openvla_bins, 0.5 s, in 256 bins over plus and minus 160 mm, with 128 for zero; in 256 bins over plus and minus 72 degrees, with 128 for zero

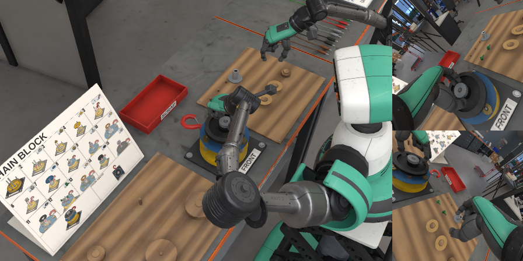R 258 -245 1441, -1 63 78, -100 -5 3, 23, tips 15 20 124, 16 73 126, 6 43 75, -10 40 66, -21 39 60. L 90 -31 1330, -1 64 77, 49 67 -56, 44, tips 15 -17 124, 24 -76 125, 6 -76 125, -10 -41 63, -21 -40 57. Base. Camera 2048, 0 -63 -77

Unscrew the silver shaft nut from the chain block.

128 128 128 128 128 128 61 128 128 128 128 128 128 128 128 128 128 128 128 128 128 128 130 130 128 127 187 199 116 128 128 128 128 128 128 128 128 128 128 128 129 128 128 129 128 128 128
